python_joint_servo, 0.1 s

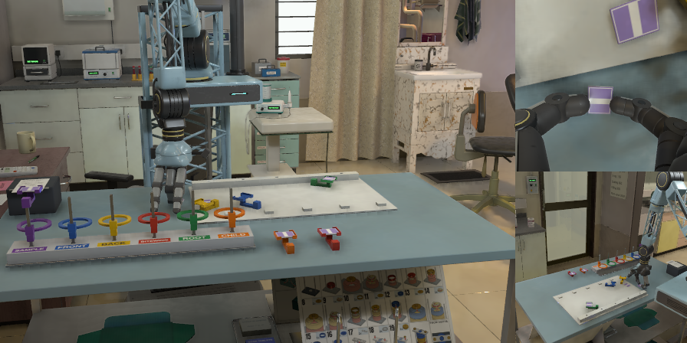R joints 19 42 4 131 -28 6 32, 516 -127 4, 3 -1 -100, 93 -36 3, 23, tips 0 -26 158, 30 125 157, 0 21 161, -30 125 157. Torso joints 604. Base. Camera 2092 -330 524, -93 26 -27, 27 96 -1
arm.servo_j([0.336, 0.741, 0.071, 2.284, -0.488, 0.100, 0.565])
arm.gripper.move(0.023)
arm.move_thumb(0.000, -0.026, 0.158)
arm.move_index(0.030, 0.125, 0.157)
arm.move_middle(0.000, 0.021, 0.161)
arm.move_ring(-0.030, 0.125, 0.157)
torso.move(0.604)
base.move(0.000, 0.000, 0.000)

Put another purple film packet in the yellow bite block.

arm.servo_j([0.339, 0.729, 0.075, 2.288, -0.486, 0.105, 0.563])
arm.gripper.move(0.008)
arm.move_thumb(0.000, -0.025, 0.157)
arm.move_index(0.030, 0.118, 0.163)
arm.move_middle(0.000, 0.016, 0.158)
arm.move_ring(-0.030, 0.119, 0.162)
